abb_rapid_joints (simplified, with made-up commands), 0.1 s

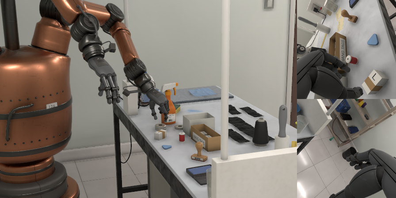R joints -46 63 -22 92 -70 18 98, 538 100 302, 0 0 -100, 100 0 0, 81, tips 13 -10 103, 18 89 104, 3 90 105, -11 90 102. L joints 122 80 54 120 8 -36 -117, 214 487 85, -5 16 -99, -95 -32 0, 22, tips 12 -15 104, 13 -64 105, 5 -37 62, -8 -34 55. Torso joints 198. Camera 1776 -521 656, -82 50 -26, 53 85 -3
T_ROB_R: MoveAbsJ [-45.8,62.8,-21.9,92.4,-70.3,18.0,98.4], v10, fine, tool0;
T_ROB_R: g_MoveTo 80.6;
T_ROB_R: Set_thumb [12.5,-10.3,103.3];
T_ROB_R: Set_index [17.8,89.0,104.3];
T_ROB_R: Set_middle [3.3,89.6,105.3];
T_ROB_R: Set_ring [-10.6,89.9,102.2];
T_ROB_L: MoveAbsJ [122.1,79.8,53.8,120.2,8.3,-35.6,-117.3], v10, fine, tool0;
T_ROB_L: g_MoveTo 22.3;
T_ROB_L: Set_thumb [12.3,-15.1,104.4];
T_ROB_L: Set_index [12.9,-63.6,105.2];
T_ROB_L: Set_middle [5.1,-36.6,62.2];
T_ROB_L: Set_ring [-8.4,-33.8,55.3];
Set_torso [198.0];

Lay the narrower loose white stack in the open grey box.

T_ROB_R: MoveAbsJ [-45.8,62.9,-22.0,92.4,-70.3,17.9,98.5], v10, fine, tool0;
T_ROB_L: MoveAbsJ [121.9,81.5,53.3,118.6,7.3,-35.4,-117.6], v80, fine, tool0;
T_ROB_L: g_MoveTo 22.9;
T_ROB_L: Set_thumb [12.3,-15.4,104.5];
T_ROB_L: Set_index [12.9,-63.4,105.2];
T_ROB_L: Set_middle [5.0,-36.6,62.3];
T_ROB_L: Set_ring [-8.4,-33.8,55.4];
